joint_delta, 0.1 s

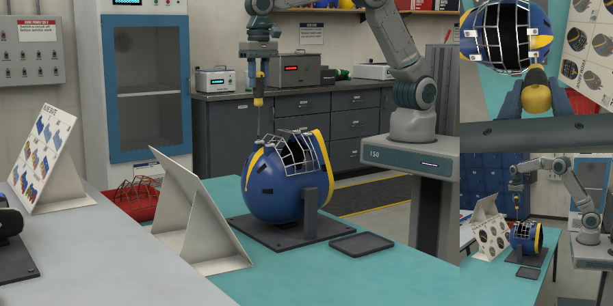R joints 9 29 -16 75 8 77 -109, 591 -189 1198, 1 0 -100, 100 -10 1, 31. Torso joints 594. Base. Camera 1641 934 1331, -63 -75 -22, -77 64 -1

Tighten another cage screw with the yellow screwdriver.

R470509452496523508743491
